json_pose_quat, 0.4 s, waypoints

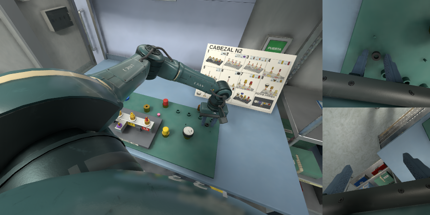R 358 -214 330, 0 0 -100, 0 100 0, 110. L 533 208 24, 0 1 -100, -62 79 1, 34. Base. Head 47 46. Camera 84 59 563, 47 51 -72, 73 -68 0
{"right": {"position": [0.358, -0.214, 0.330], "rotation": [0.000, 0.000, 1.000, 0.000], "gripper": 0.110}, "left": {"position": [0.533, 0.208, 0.024], "rotation": [0.001, -0.327, 0.945, 0.006], "gripper": 0.034}, "base": [0.000, 0.000, 0.000], "head": [0.823, 0.799]}

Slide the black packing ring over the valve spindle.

{"left": {"rotation": [0.000, -0.328, 0.945, 0.004], "gripper": 0.012}}
